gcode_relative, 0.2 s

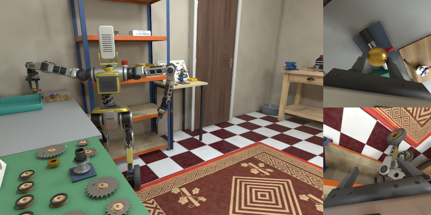R 62 -414 602, 14 32 -94, -91 41 0, 110. L 290 722 909, -1 0 -100, -31 -95 0, 56. Base. Camera -1733 -201 1244, 95 -13 -28, -14 -99 -2

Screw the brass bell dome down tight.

T2 G91 G1 X-0.2 Y0.4 Z-0.2 A-0.2 B0.0 C-23.5 S46.3
